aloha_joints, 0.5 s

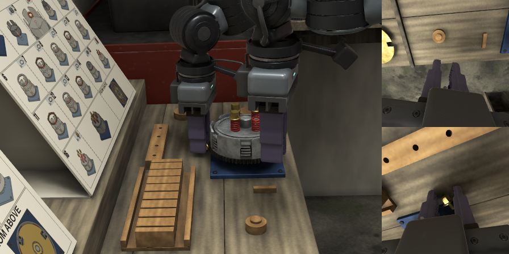R joints 11 -6 -27 57 1 -70 36, 422 -45 20, 0 0 -100, -18 -98 0, 27. L joints -18 3 -5 106 -22 -87 13, 311 198 119, 0 0 -100, -26 -97 0, 17. Torso joints 786. Base. Camera 374 922 468, 6 -92 -40, -100 -4 -5
[-0.323, 0.050, -0.086, 1.847, -0.388, -1.522, 0.219, 0.18, 0.190, -0.109, -0.463, 0.995, 0.023, -1.213, 0.629, 0.28, 0.786, 0.000, 0.000, 0.000]

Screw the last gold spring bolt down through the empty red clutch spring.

[-0.322, 0.050, -0.085, 1.847, -0.388, -1.522, 0.218, 0.18, 0.200, -0.114, -0.462, 0.963, 0.023, -1.193, 0.630, 0.22, 0.786, 0.000, 0.000, 0.000]
